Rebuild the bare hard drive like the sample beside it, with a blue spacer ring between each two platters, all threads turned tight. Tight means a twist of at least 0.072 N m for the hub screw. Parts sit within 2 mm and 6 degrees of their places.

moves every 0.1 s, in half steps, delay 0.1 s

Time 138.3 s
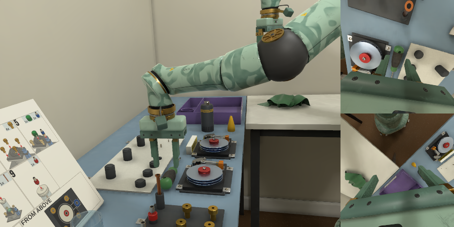C516 R593530532499600497425497434110e656465566 L492588426500600499403500523042e549517386

L494500501 B497499500
B498499500
hold
L500498500
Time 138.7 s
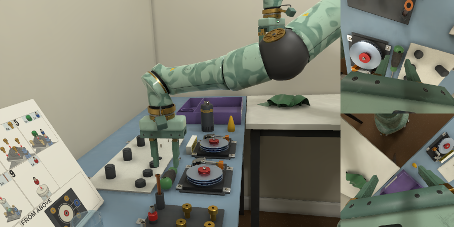C516 R595530531499600497425497434110e658465566 L492588426500600499403500523042e550517387

hold
hold
hold
L500504500
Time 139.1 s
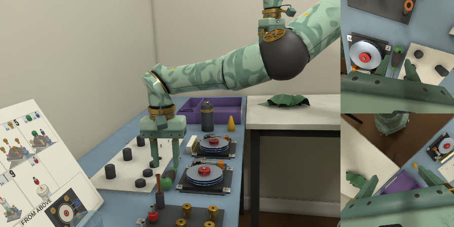C516 R595530531499600497425497434110e658465566 L492588426500600499403500523042e550517387

L500512500
L500526498
L499538496498502500500
L500542500
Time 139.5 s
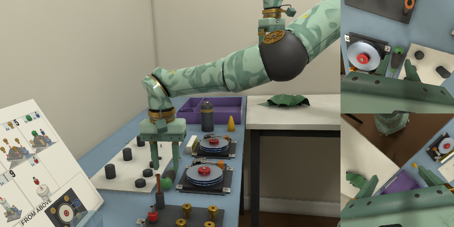C516 R595530531499600497425497434110e658465566 L491592426500600499403500523042e551519390

L500540502
L502528500
L501516498
L502508500
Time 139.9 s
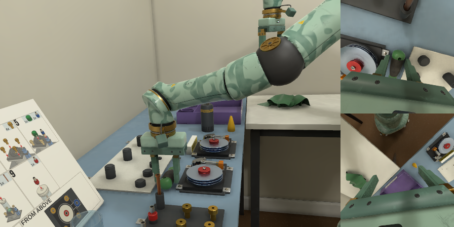C516 R595530531499600497425497434110e658465566 L491599426500600499403500524042e551521393

L500502500
hold
hold
L500498500500500500460
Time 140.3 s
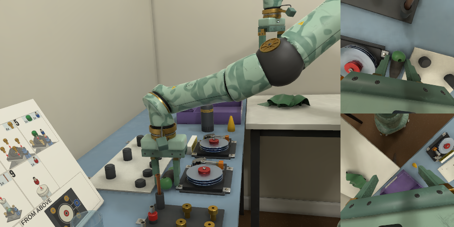C516 R595530531499600497425497434110e658465566 L491600426500600499403500524042e551521394

L502498500500500500460
L502500500500500500463
hold
L500494498
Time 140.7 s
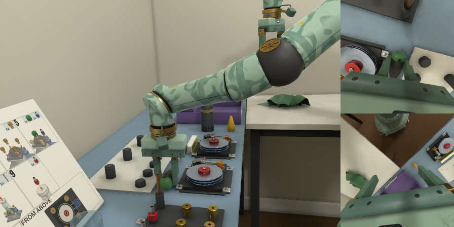C516 R595530531499600497425497434110e658465566 L491600426500600499403500524033e551521394

L500468500
L502434500498502500500
L507412496490512502500
L513402495482522504500
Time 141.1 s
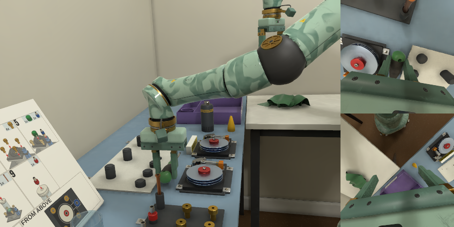C516 R595530531499600497425497434110e658465566 L491591426499600497403500525033e550518387

L517398494475530508500
L519398492470538513500
L521400491467544516500
L521404491464548521500
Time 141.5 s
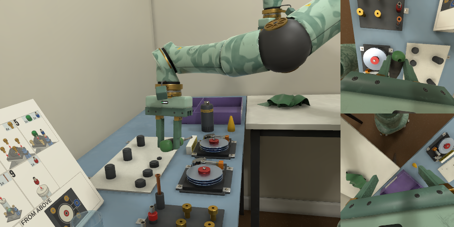C516 R595530531499600497425497434110e658466566 L495569424487597479413499549033e548510380

L521414493465550525500
L519422495468552528500
L520434497471552533500
L520444499474552537500
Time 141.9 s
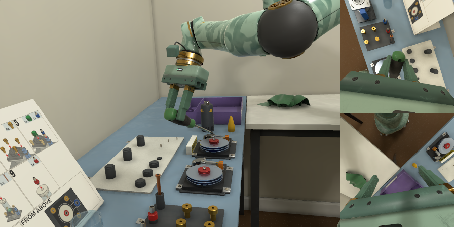C516 R595530531499600497425497434110e658465566 L499551423458584466438500578033e549504373

L518458500478550538500
L519468502480552539500
L520478506485552540500
L522486507490552543500
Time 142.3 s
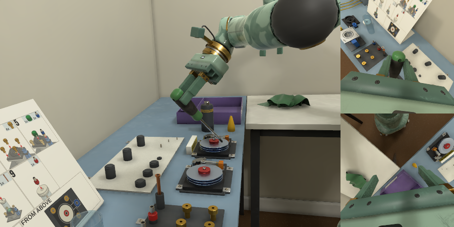C516 R595530531499600497425497434110e658466566 L503544424429565475467500594033e552501366

L523490509496550544500
L525492511500552543500
L527498512504552544500
L527506512506552544500
